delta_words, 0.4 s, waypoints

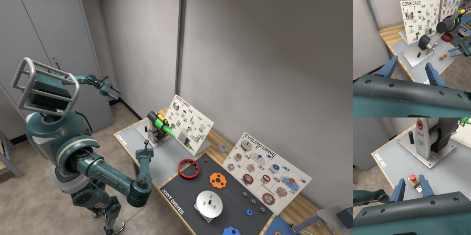R -173 994 745, -15 63 76, 98 1 19, 38. L -406 788 1090, 81 58 -5, -7 1 -100, 74. Base. Camera 1088, 3 67 74, 100 -5 0

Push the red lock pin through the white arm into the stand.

R left 6 down 30 away 26 tipaway 0 close 6 L right 0
